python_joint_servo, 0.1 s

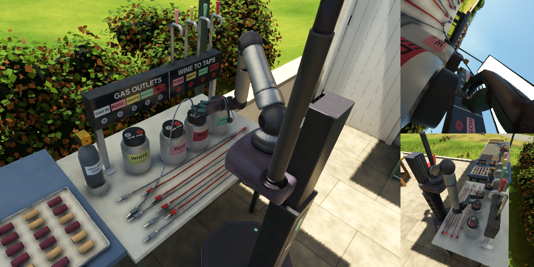R joints 31 62 -7 103 85 97 112, 520 -44 251, 90 44 -9, -43 90 10, 9, tips 13 34 124, 24 60 126, 5 58 125, -10 42 56, -22 42 51. Torso joints 770. Base. Camera -287 766 993, 53 -57 -62, -70 -71 5
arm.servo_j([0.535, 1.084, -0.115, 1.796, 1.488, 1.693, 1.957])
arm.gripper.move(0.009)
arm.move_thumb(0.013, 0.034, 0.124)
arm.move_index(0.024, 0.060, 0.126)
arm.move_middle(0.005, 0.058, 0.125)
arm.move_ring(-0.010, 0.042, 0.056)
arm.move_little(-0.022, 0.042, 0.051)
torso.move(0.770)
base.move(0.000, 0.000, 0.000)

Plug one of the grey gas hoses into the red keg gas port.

arm.servo_j([0.538, 1.117, -0.112, 1.778, 1.488, 1.691, 1.943])
arm.gripper.move(0.000)
arm.move_thumb(0.018, 0.062, 0.112)
arm.move_index(0.021, 0.046, 0.121)
arm.move_middle(0.005, 0.045, 0.119)
arm.move_ring(-0.011, 0.043, 0.056)
arm.move_little(-0.021, 0.041, 0.052)
